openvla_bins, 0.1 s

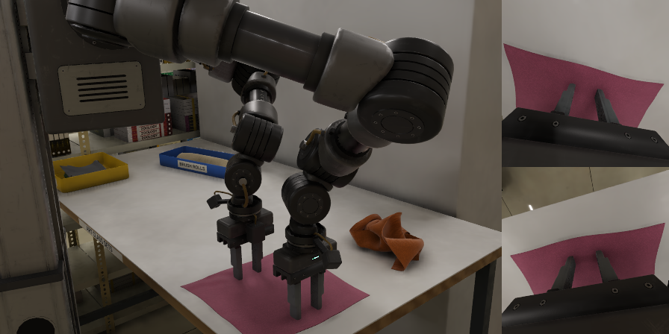R 99 251 887, 4 96 29, -80 20 -56, 40. L -7 213 1026, 4 95 29, 80 -21 56, 38. Base. Camera 514, -4 -96 -29

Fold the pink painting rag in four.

128 128 128 128 126 127 78 128 128 128 128 128 128 79 128 128 128
